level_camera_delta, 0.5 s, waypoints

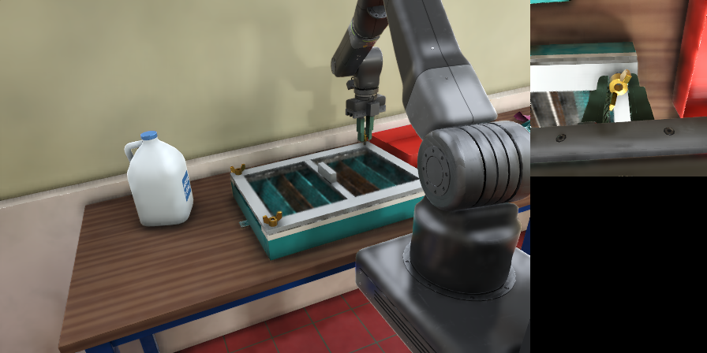R 269 429 1071, 0 100 0, 92 0 38, 18. Base. Camera 533, -4 45 89, 100 9 0

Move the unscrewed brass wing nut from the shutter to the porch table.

R482496573500538500483 B500500500
